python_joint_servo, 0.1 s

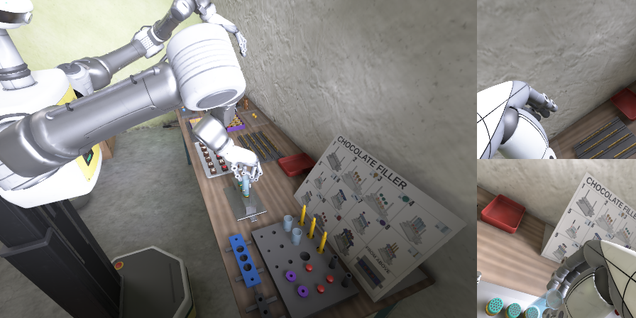R joints 108 41 -116 110 -119 63 -60, 581 -114 148, 0 0 -100, 96 -30 0, 22, tips 15 31 133, 26 69 135, 7 69 135, -11 47 60. L joints 79 65 -42 113 73 -97 60, 656 251 472, 0 0 -100, -100 0 0, 104, tips 9 10 133, 25 -112 135, 6 -113 135, -11 -113 131. Torso joints 745. Base. Camera 371 -698 697, 24 76 -60, 94 -33 -4
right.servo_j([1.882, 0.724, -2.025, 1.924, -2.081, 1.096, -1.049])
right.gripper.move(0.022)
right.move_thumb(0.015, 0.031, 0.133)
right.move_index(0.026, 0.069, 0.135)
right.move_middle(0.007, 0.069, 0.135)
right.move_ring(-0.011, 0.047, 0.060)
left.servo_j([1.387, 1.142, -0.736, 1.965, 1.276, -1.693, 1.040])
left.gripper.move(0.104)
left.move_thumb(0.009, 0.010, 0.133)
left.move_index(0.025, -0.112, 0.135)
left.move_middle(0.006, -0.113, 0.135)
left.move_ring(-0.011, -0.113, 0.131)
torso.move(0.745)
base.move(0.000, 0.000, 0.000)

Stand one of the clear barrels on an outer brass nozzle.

right.servo_j([1.868, 0.716, -2.027, 1.922, -2.098, 1.097, -1.035])
right.gripper.move(0.007)
right.move_thumb(0.014, 0.043, 0.131)
right.move_index(0.025, 0.062, 0.133)
right.move_middle(0.007, 0.062, 0.132)
